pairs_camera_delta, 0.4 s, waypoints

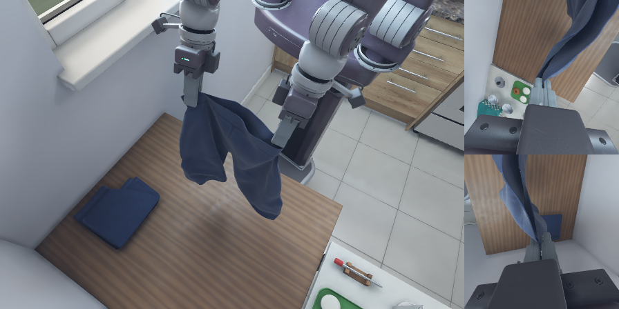R -89 -125 599, -17 74 66, -29 60 -75, 7. L 98 -33 547, -24 67 70, 32 -62 71, 2. Base. Camera 957, 3 -51 -86

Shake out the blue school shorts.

R: position x=-7 y=-4 z=+2 rotation rx=+0.5 ry=+1.5 rz=+1.1 grip=+1 | L: position x=+6 y=+4 z=-2 rotation rx=-0.8 ry=+1.5 rz=+1.6 grip=-2
